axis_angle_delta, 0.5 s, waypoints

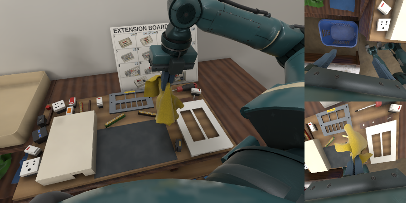R 363 -271 223, 10 5 -99, -35 -93 -9, 3. L 398 310 165, -1 0 -100, -50 -87 1, 110. Base. Head -34 46. Camera 96 -45 511, 58 -39 -72, -55 -83 0

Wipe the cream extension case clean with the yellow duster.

right position: 5.4 11.5 0.0; rotation: 0.67 -0.74 -0.02 2.4; gripper: 0.0
left position: 0.0 0.0 0.0; rotation: -0.92 0.38 -0.07 0.1
base: 0.0 0.0 0.0
